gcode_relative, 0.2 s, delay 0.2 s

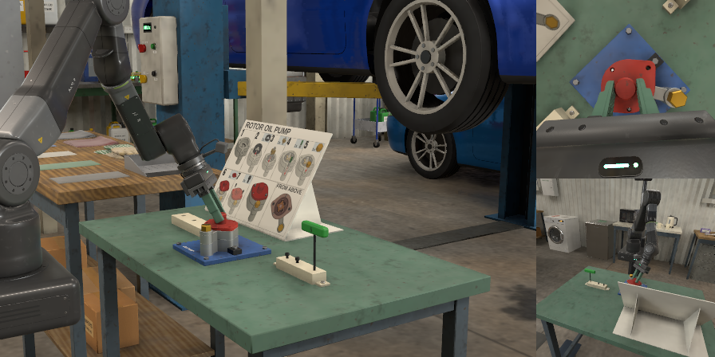R 596 171 889, 37 -28 -89, -61 -79 -1, 29. Base. Camera -172 -1338 1298, 51 84 -19, 86 -52 -1

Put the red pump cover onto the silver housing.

G91 G1 X0.2 Y-0.1 Z-0.5 A0.0 B-0.1 C0.0 S44.3
